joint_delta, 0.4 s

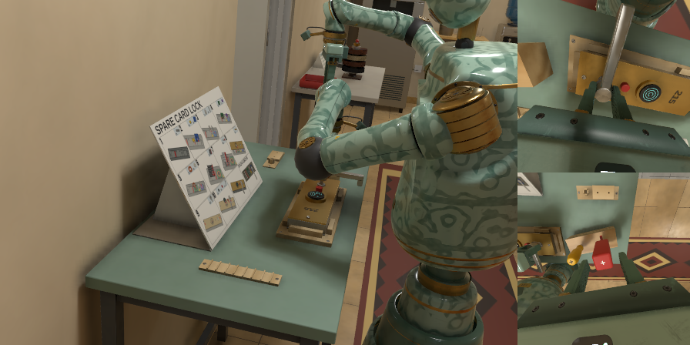R joints 141 74 -118 115 148 -121 67, 393 -377 268, 0 0 -100, 25 -97 0, 54. L joints 68 -8 -76 93 112 -137 -34, 347 -110 84, 1 0 -100, -2 100 0, 27. Torso joints 324. Base. Camera 208 1251 613, 21 -90 -37, -96 -26 8

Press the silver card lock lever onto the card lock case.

R499499500498499501499500 L492502499497494504498492 B500500500
